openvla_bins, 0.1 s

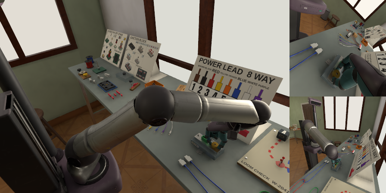R 287 196 750, 13 84 53, -70 -30 64, 11, tips 15 28 124, 15 64 125, 7 44 67, -10 40 59, -21 40 54. Base. Camera 650, -12 -84 -53

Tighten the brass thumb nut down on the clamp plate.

128 128 128 133 166 152 0 128 128 128 128 128 128 128 128 127 128 128 128 128 129 127 128 128 128
